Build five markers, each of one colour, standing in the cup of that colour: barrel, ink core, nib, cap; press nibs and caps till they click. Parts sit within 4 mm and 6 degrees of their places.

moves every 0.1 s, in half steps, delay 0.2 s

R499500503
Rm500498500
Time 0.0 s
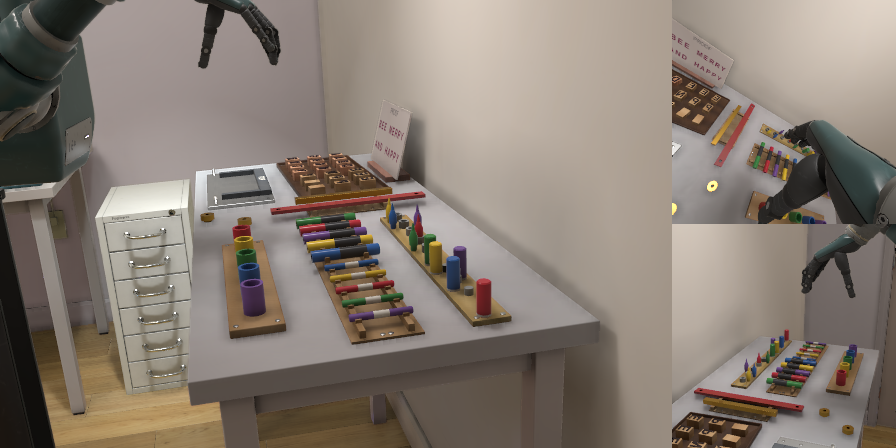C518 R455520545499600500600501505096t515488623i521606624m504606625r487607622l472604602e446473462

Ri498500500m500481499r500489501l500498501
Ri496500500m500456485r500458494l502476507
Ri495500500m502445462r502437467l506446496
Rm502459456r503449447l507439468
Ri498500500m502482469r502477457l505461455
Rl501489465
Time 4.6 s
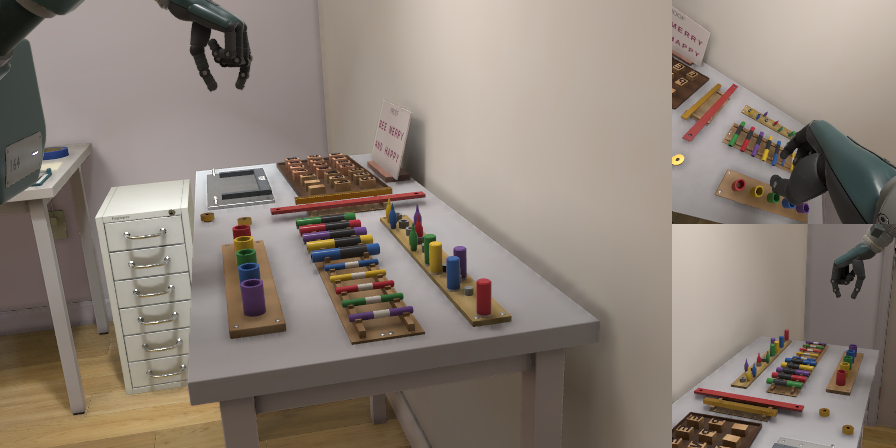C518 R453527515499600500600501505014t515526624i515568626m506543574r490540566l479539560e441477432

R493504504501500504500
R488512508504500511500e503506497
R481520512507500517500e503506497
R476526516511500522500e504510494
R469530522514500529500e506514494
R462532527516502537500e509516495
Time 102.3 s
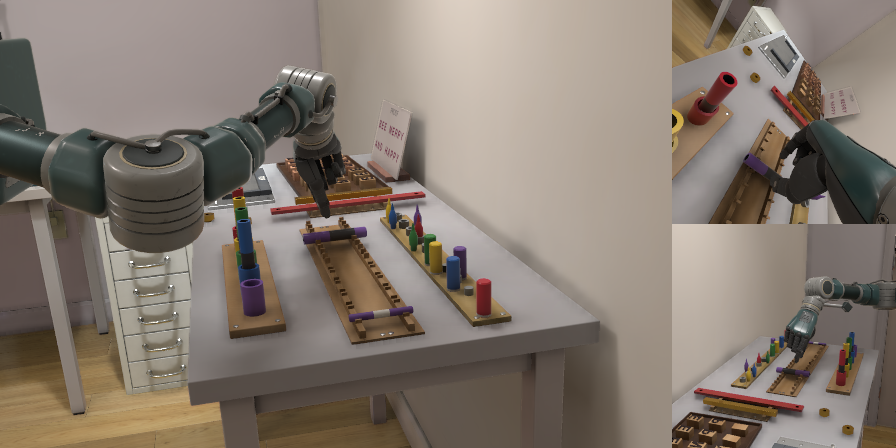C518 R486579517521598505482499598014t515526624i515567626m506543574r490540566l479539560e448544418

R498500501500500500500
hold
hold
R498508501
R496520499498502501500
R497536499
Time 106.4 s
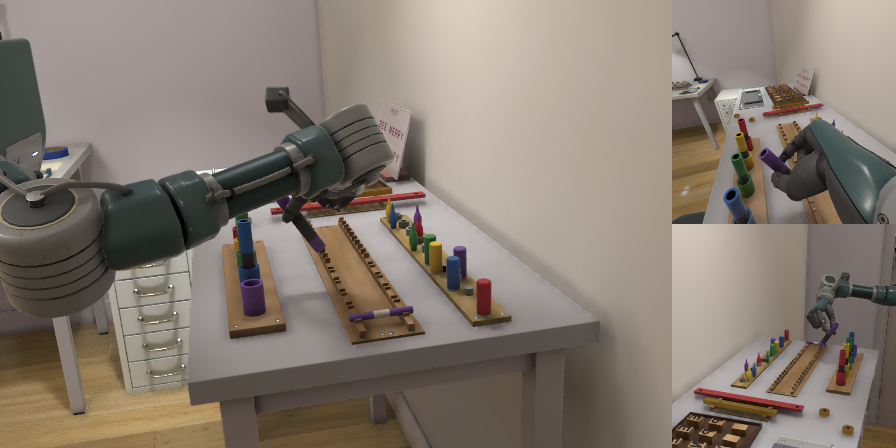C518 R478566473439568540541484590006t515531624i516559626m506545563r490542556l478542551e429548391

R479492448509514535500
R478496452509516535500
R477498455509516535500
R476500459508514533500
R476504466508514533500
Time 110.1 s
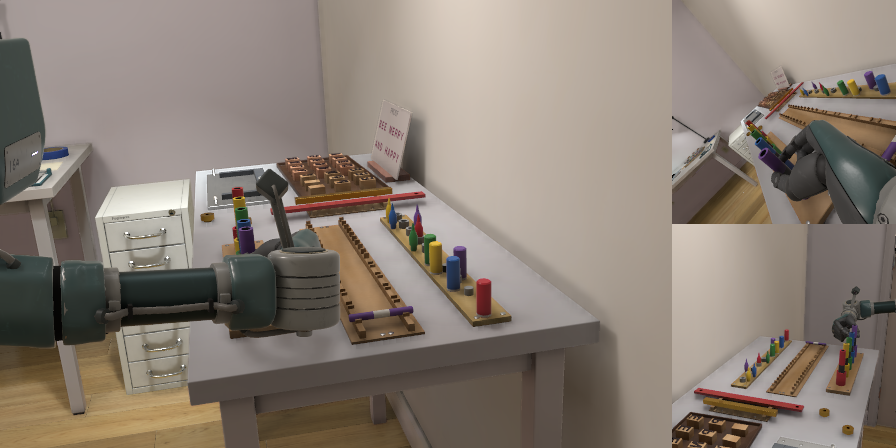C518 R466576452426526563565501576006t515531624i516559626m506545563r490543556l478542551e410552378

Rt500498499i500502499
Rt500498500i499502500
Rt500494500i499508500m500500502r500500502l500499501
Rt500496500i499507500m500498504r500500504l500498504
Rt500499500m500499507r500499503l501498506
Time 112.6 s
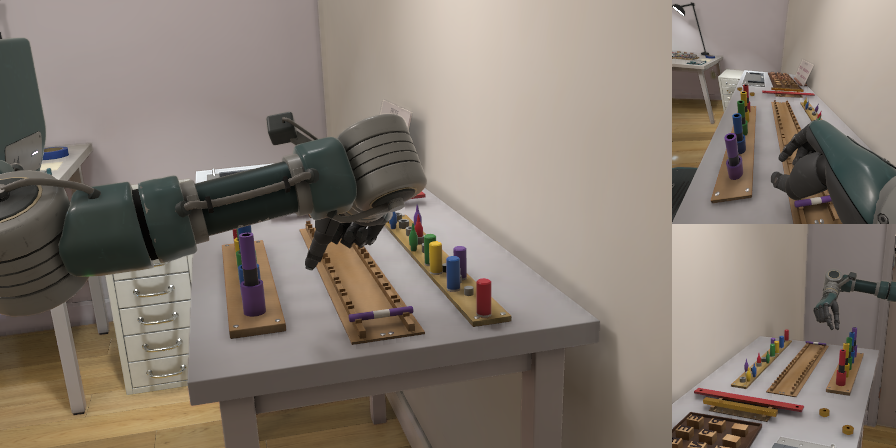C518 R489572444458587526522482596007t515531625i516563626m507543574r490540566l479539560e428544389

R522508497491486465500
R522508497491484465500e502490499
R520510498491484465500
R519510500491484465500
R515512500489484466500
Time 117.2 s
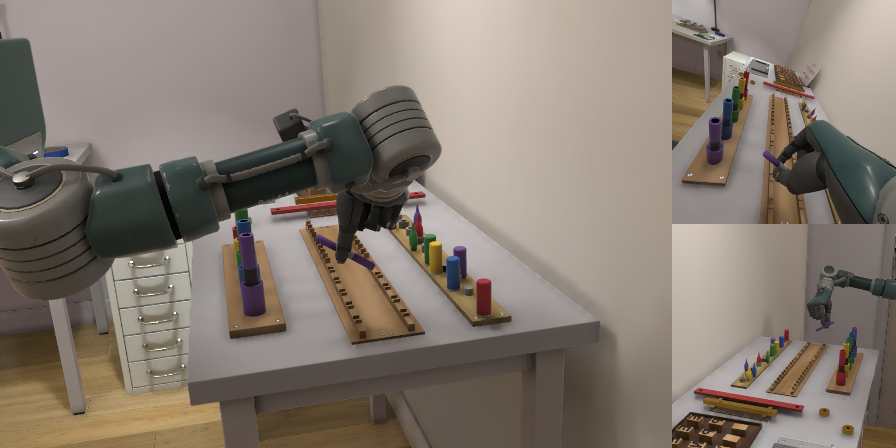C518 R494570446465591523517482597000t515538624i517557625m507545563r490542556l478541551e431543391

R470470512509516535500e490496488
R468472510509516535500
R468472510511514534500
R468474510511514534500
R468476510509516535500
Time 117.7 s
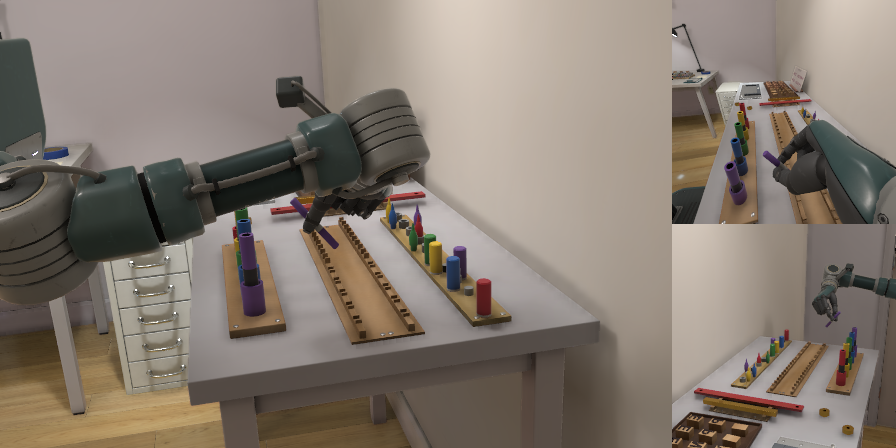C518 R486562449445576535535482592000t515538624i517557625m507545562r490543556l478542551e429543389

R467478508508516533500
R464482507508516533500
R466486505509516535500
R466490505509516535500
R468492504510514532500
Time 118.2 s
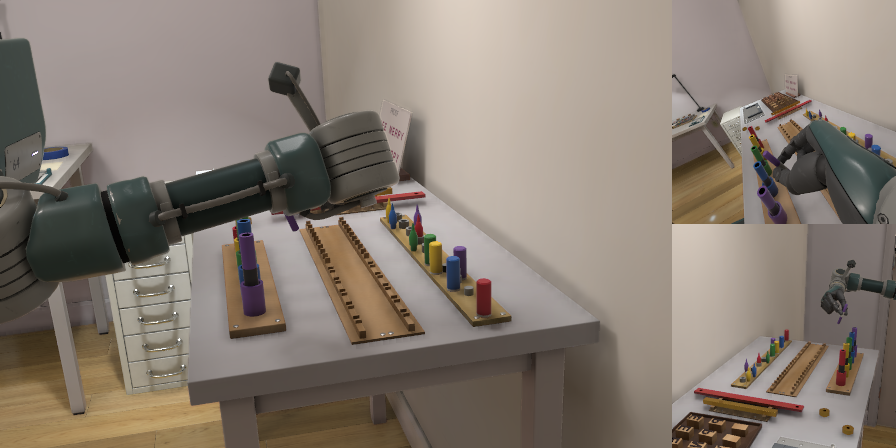C518 R476555451430549551554490584000t515538624i517557625m507545562r490543556l478542551e420545382

R467496502510514532500
R467502502507512527500e463494476
R466506500504508518500
R475504500503504510500
R488502502501502504500t503511497i501490497
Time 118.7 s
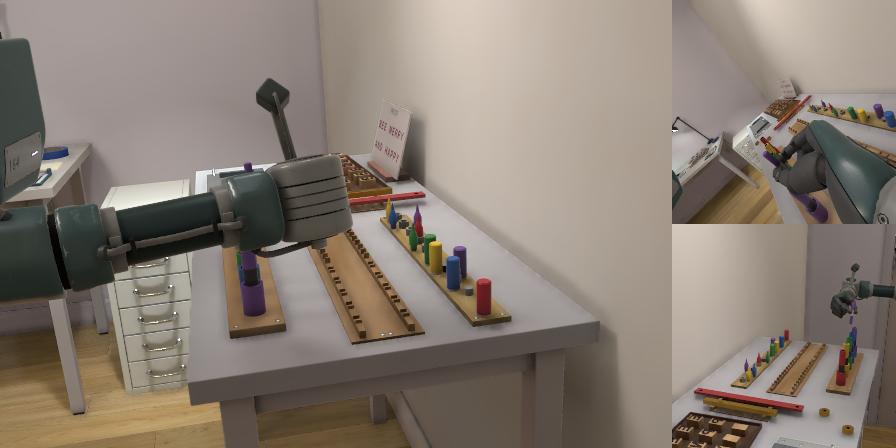C518 R468554452426527562564500577000t515538624i517557625m507545562r490543556l478542551e412545377

hold
R499500503
hold
hold
R496502501499500498500
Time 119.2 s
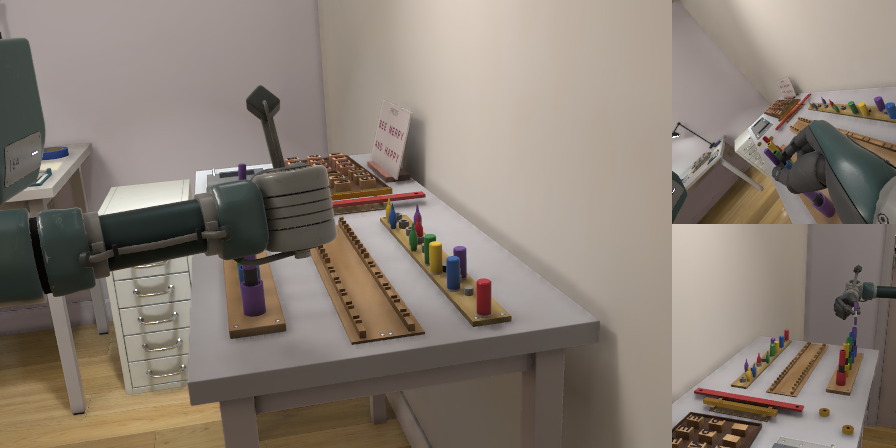C518 R466555451427525563565501576000t517538625i516557626m507545562r490543556l478542551e409545375

R496504501499500496500
R496504501499500496500
R496506501499500496500t501510496
R496508501
R499510503
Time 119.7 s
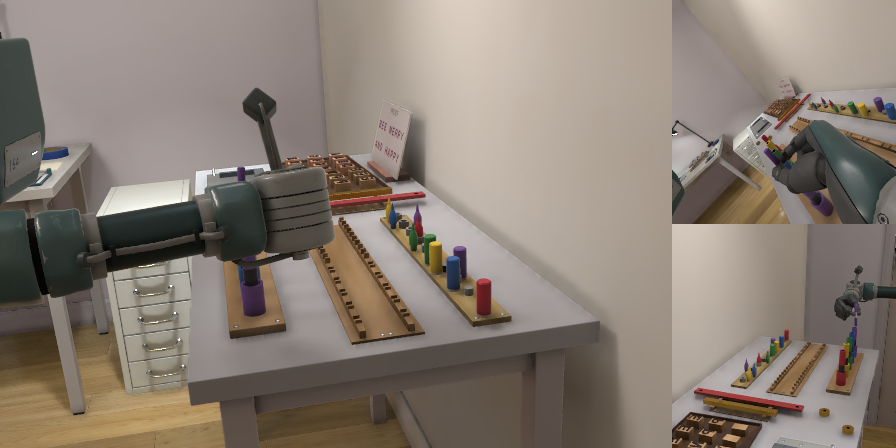C518 R466556451427527563565500576000t517538625i516557626m507545562r490543556l478542551e408545375

R499510503
R499510503
R498498501t499509497
hold
Rt497508498i502489496
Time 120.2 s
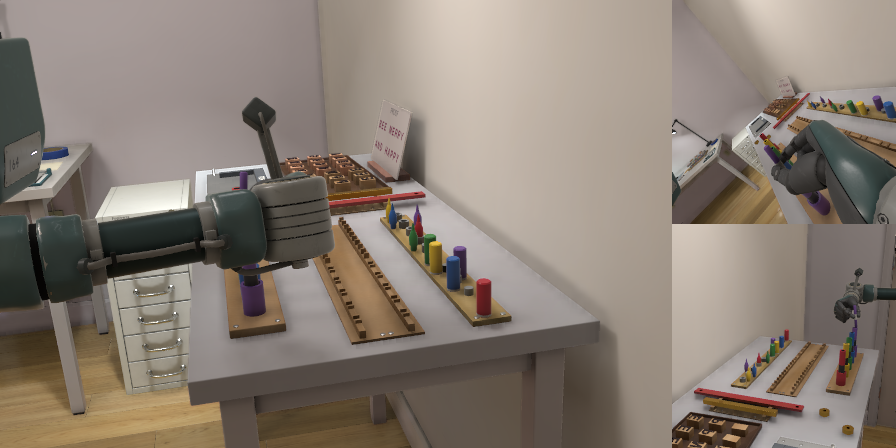C518 R466558451427527563565499576000t519539624i516557626m507545562r490543556l478542551e408545375

R497498503
hold
hold
R499490503t498510496
R497484503
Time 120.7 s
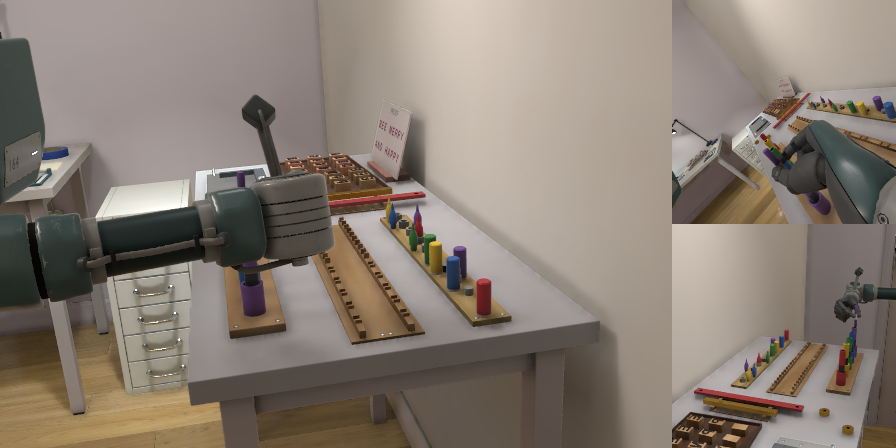C518 R466557451427527563565499576000t517537625i516556626m507545562r490543556l478542551e408545375

R496486501
hold
Rt502510497
hold
hold
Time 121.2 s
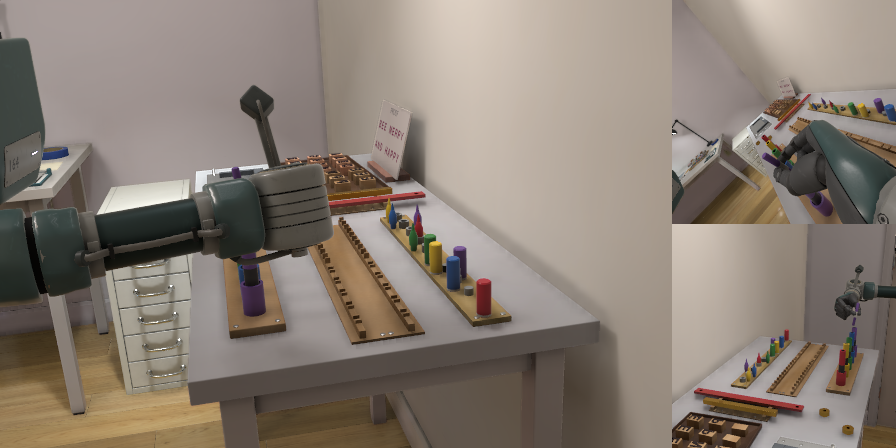C518 R466555451427527563565499576000t515538624i516557626m507545562r490543556l478542551e408545375

R499498503499500503500
R499496504496500506500
R499496504490500509500
R497498505488500514500
R499498504490500514500
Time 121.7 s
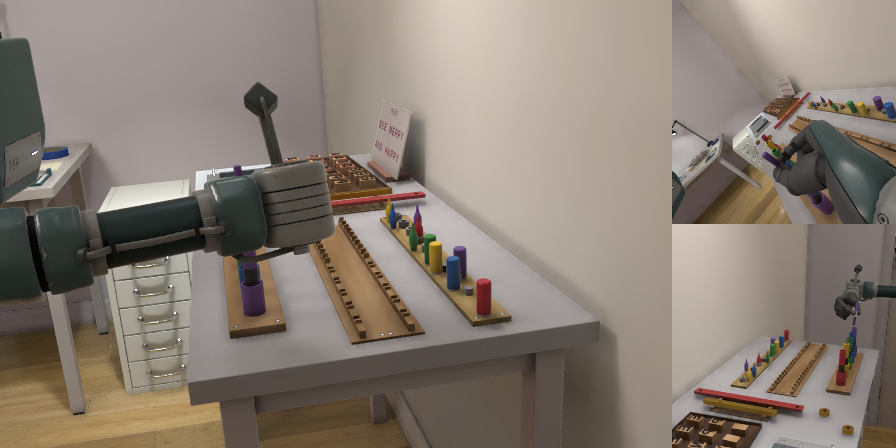C518 R466555451426526562565505576000t515538624i516557626m507545562r490543556l478542551e409544375

R499498503492500509500
R499498503495500504500
hold
hold
R496500501
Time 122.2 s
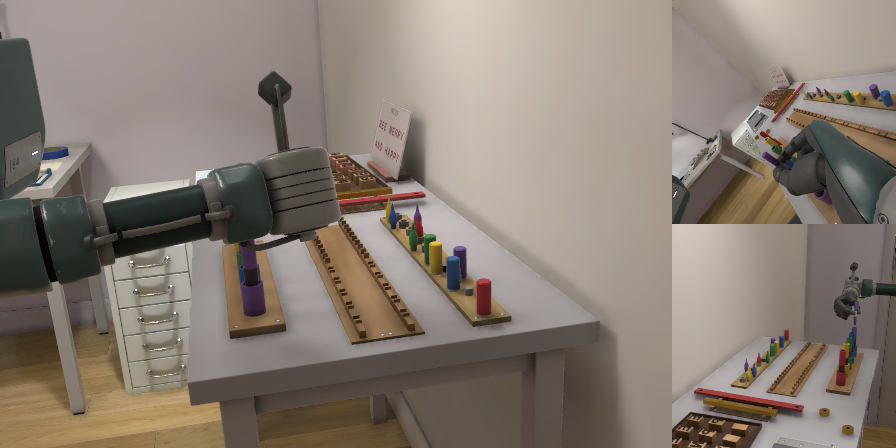C518 R466554452424525560565514575000t515538624i516557626m507545562r490543556l478542551e410543375

R496502501501500497500
R496504501
R496506501501500497500
R498508501
R498508501
R499510503
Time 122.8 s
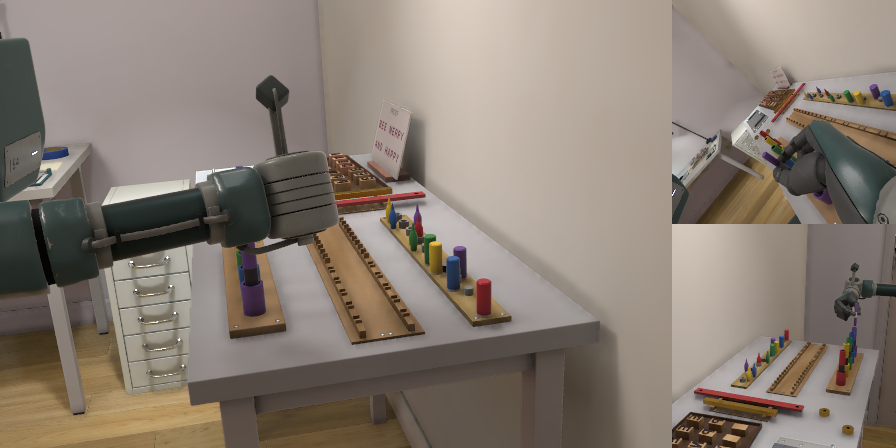C518 R465556452425525561565512575000t515538624i516557626m507545562r490543556l478542551e410544375

R497510503
R496510501
R498510501
R499510503t502509497i501489496
R499508503
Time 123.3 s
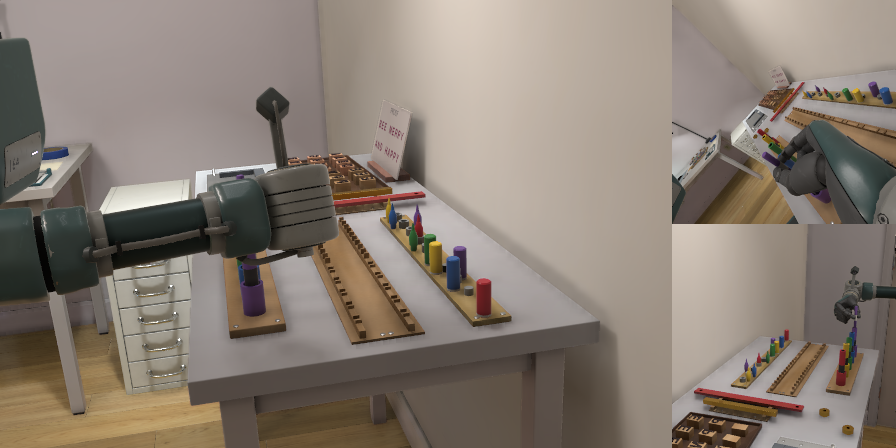C518 R465558451425525561565512575000t515538624i516557626m507545562r490543556l478542551e409545375

R497508503
R496510501
R498510501
R499510503
R499510503
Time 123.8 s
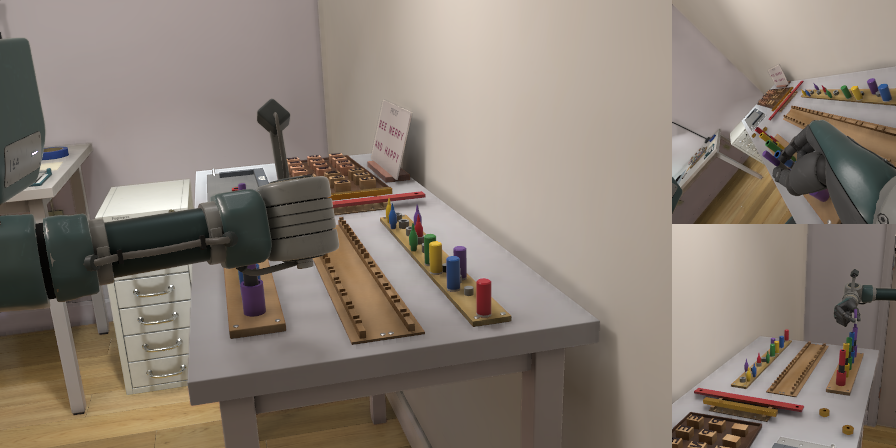C518 R465561451425525561565512575000t516537624i516556625m507545562r490543556l478542551e409546376

R499510503
R498508501t501505499i501494498
R496508501t500501500i500499500
R497506503t500499500i500501500
Rt500499500i500502500
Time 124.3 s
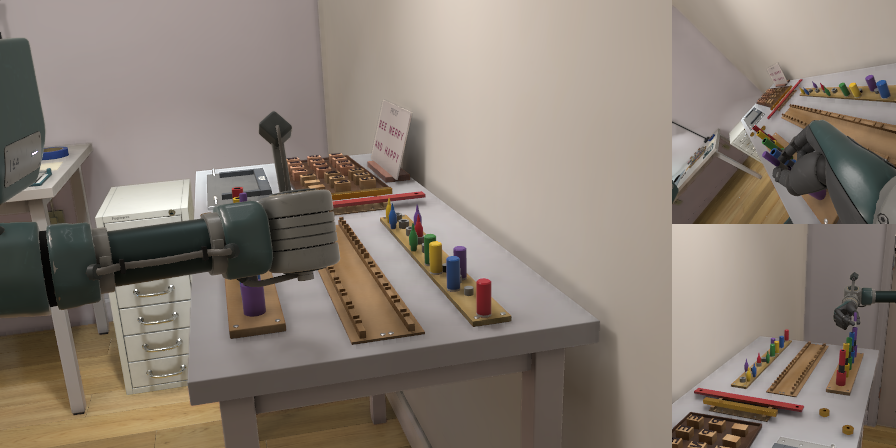C518 R466564451425525561565512575000t516537624i516557625m507545562r490543556l478542551e409547376

R499500503t500498500i500502500
Rt500498500i499503500
Rt500495500i499505500m500500502r500499502l500499501
Rt500496500m500497505r500498506l501498505
Rm500498507r500499504l500498504
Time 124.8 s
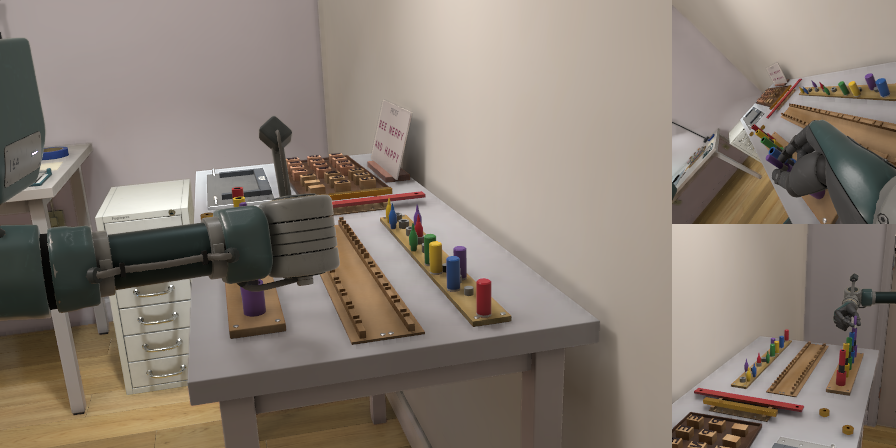C518 R466565451425525561565512575004t515534625i516560626m507545562r490543556l478542551e409547376

Rm500497506r500497504l501498506
Rm499501506r500498504
Rl501499504
Rm499501503
Rm500500502r500500502
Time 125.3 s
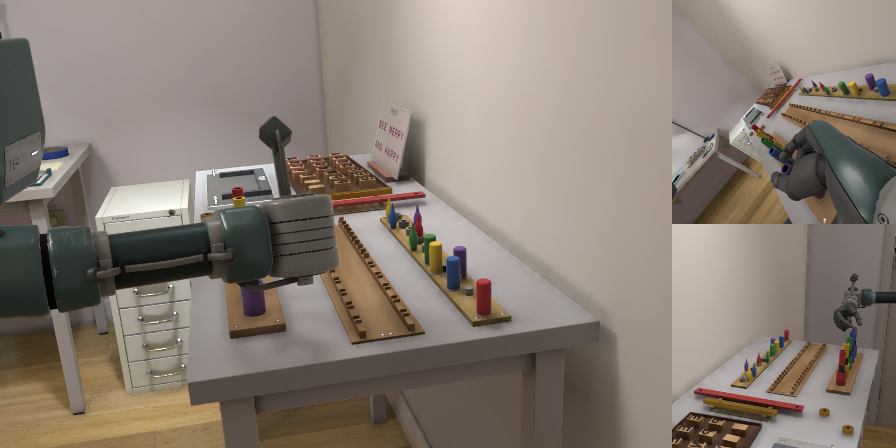C518 R466565452425525561565512575007t515531625i515564626m507542571r490539562l478539557e409547376

R500492500t500499500r500501502
R503478497
R511466501496500495500
R521466512487502485500
R530476528478502478500e528478510
